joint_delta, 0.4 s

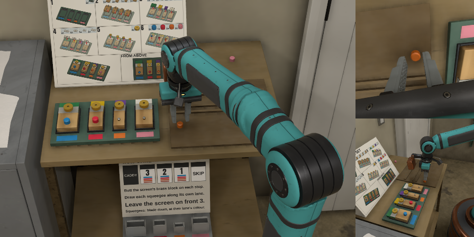R joints -4 -9 114 0 75 15, 553 33 49, 0 0 -100, 20 98 0, 27. Camera -591 485 1211, 68 -26 -69, -37 -93 -1

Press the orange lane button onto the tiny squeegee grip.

R501507503500491499500
